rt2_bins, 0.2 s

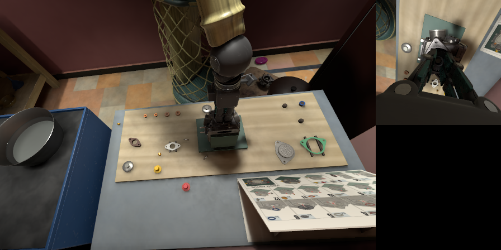R 625 -572 172, 0 0 -100, 71 -71 0, 19. Camera 785 -843 670, -39 29 -87, 74 67 -10

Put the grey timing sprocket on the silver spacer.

0 129 128 128 128 128 128 164
